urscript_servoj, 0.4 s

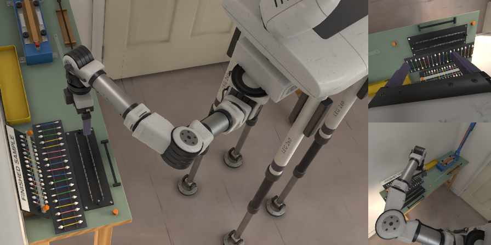R joints -18 109 81 97 75 105 118, 673 -239 981, 6 16 -99, 31 93 17, 110. Torso joints 548. Camera 1195 551 2441, -44 -34 -83, -77 62 15
servoj([-0.3175, 1.9002, 1.4139, 1.6886, 1.3075, 1.8273, 2.0642])
rq_move(0)
set_torso([0.548])

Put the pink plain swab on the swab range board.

servoj([-0.3155, 1.8888, 1.4520, 1.6114, 1.3639, 1.8283, 2.1987])
